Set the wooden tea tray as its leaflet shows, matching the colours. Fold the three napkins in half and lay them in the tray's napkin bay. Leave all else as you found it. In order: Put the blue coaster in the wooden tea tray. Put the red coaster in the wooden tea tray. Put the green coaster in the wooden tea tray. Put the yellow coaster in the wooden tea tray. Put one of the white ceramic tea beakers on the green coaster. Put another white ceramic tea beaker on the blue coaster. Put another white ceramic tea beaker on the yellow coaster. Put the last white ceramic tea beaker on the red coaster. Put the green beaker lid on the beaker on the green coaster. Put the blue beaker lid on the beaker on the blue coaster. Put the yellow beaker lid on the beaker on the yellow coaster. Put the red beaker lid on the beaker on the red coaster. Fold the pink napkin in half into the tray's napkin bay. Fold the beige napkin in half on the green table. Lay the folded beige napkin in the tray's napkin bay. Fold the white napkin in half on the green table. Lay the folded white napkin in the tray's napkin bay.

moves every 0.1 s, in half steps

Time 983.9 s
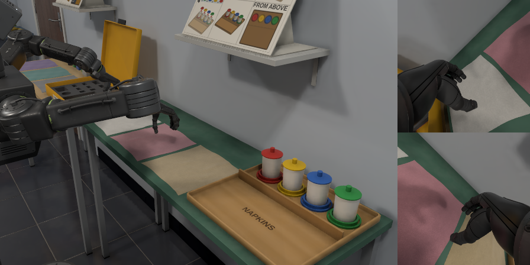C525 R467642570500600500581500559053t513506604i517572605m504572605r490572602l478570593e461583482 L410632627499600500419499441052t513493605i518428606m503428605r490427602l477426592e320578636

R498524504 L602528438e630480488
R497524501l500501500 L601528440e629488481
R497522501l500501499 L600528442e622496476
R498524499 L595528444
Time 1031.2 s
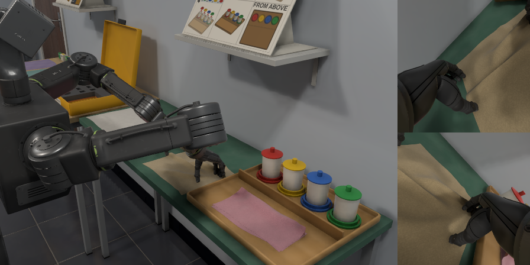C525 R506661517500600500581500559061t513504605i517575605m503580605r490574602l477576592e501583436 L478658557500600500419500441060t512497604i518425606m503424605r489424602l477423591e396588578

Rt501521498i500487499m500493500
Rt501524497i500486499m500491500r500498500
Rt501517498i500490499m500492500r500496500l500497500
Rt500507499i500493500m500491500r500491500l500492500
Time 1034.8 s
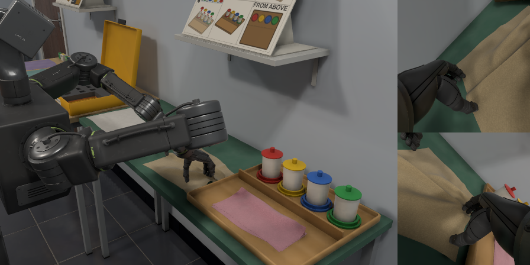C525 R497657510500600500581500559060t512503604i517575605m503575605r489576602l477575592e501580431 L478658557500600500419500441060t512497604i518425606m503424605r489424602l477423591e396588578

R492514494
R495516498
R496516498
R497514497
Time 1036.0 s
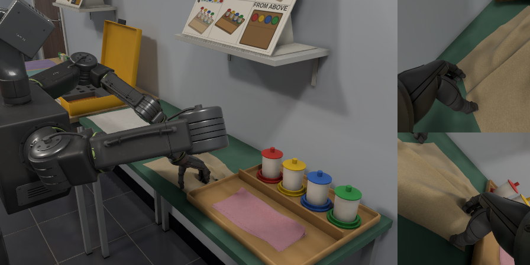C525 R493661507500600500581500559061t512503604i517575605m503577605r489576602l477575592e501583430 L478658557500600500419500441060t512497604i518425606m503424605r489424602l477423591e396588578

R483500488m500497501e500496500
R483500488e500496500
R483498488i500500501e500496500
R487496490e499496497
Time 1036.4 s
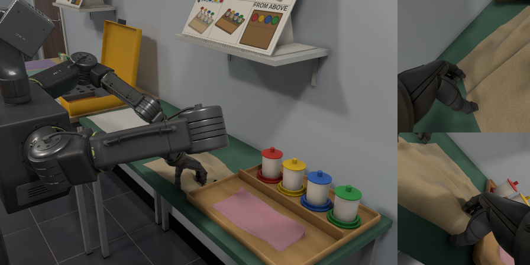C525 R491661505500600500581499559061t512503604i517576605m503577606r489576602l477575592e501582430 L478658557500600500419500441060t512497604i518425606m503424605r489424602l477423591e396588578

R491490491m500496500e499494497
R494482495i500499500e498490495
R496474498m500500499e498486495
R501474503m500502500e497484497
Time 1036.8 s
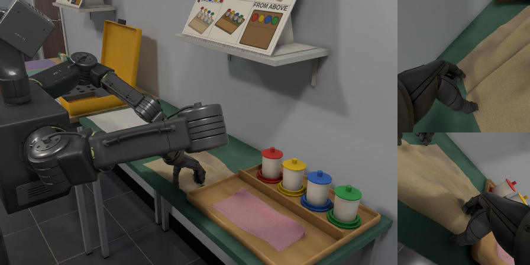C525 R490659504500600500581500559059t512503604i517575606m503574606r489576602l477575592e501581429 L478658557500600500419500441060t512497604i518425606m503424605r489424602l477423591e396588578

R508476506m500502500
R519480515
R530482522
R533484524
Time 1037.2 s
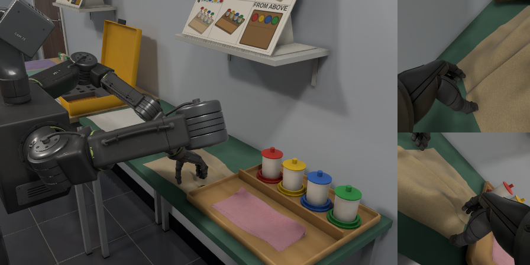C525 R492656506500600500581500559060t512503604i517575606m503575606r489576602l477575592e501579429 L478658557500600500419500441060t512497604i518425606m503424605r489424602l477423591e396588578

R530488520
R518492513
hold
hold
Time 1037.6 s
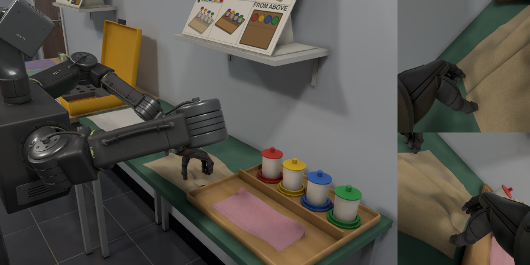C525 R496654509500600500581500559060t512503604i517575606m503575606r489576602l477575592e501579429 L478658557500600500419500441060t512497604i518425606m503424605r489424602l477423591e396588578

R500498500
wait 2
R490500493
R480502487
R468502479
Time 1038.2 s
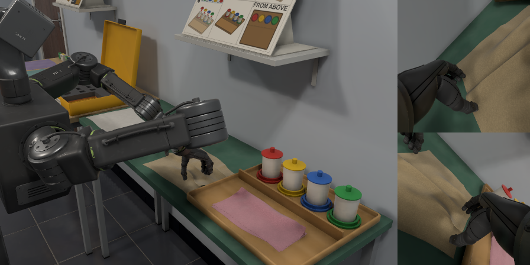C525 R495654508500600500581500559060t512503604i517575606m503575606r489576602l477575592e501579429 L478658557500600500419500441060t512497604i518425606m503424605r489424602l477423591e396588578

R459504473e500498496
R453504468e499498497
R451504467500502500500e499496497
R456506471
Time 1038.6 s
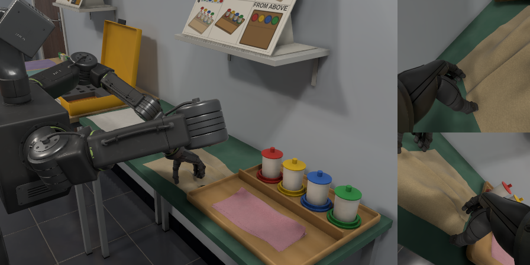C525 R490655505500600500581500559060t512503604i517575606m503575606r489576602l477575592e501579428 L478658557500600500419500441060t512497604i518425606m503424605r489424602l477423591e396588578

R464508477
R474510484
R485512489
R492514494
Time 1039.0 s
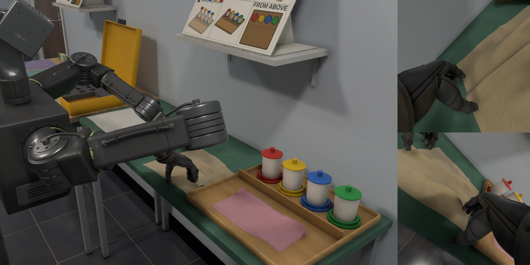C525 R484657501500600500581500558060t512503604i517575606m503575606r489576602l477575592e501580429 L478658557500600500419500441060t512497604i518425606m503424605r489424602l477423591e396588578

R495514498
R496516498
R498516499
R499516497
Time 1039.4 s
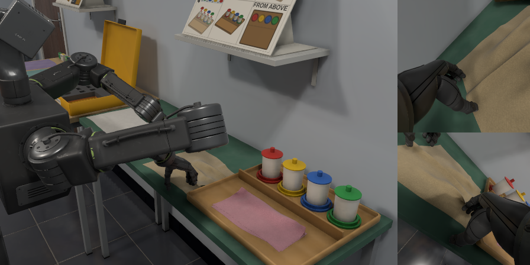C525 R484659501500600500581500558060t512503604i517575606m503575606r489576602l477575592e501581429 L478658557500600500419500441060t512497604i518425606m503424605r489424602l477423591e396588578

R497514497
R492510494
R488504492
R485502489
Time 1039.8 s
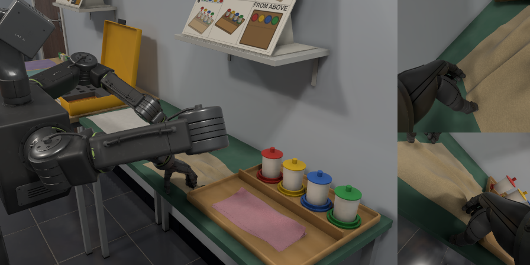C525 R483661500500600500581500558060t512503604i517575606m503577605r489576602l477575592e501583430 L478658557500600500419500441060t512497604i518425606m503424605r489424602l477423591e396588578

R483500488
R483500488
R483500488m500497500
R483500488
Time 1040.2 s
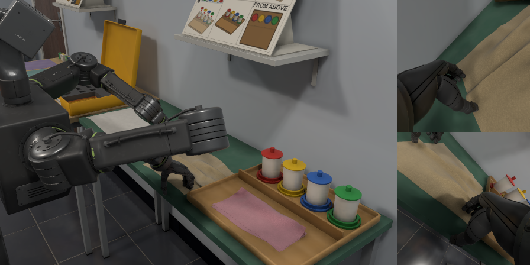C525 R481661499500600500581499558061t512503604i517575606m503578605r489576602l477575592e501583430 L478658557500600500419500441060t512497604i518425606m503424605r489424602l477423591e396588578

R483500488m501496500
R487492490e497492501
R492484494m500496500e500486496
R497478497m500498500e499482493
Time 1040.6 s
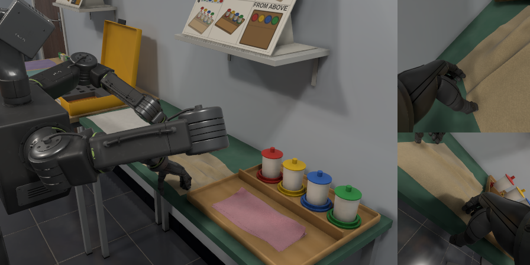C525 R479661497500600500581500558059t512503604i517575606m504575605r489576602l477575592e501582429 L478658557500600500419500441060t512497604i518425606m503424605r489424602l477423591e396588578

R500474500m500501500e496482494
R506476505m500502500e495484496
R516480514e498486495
R531484525e499490497
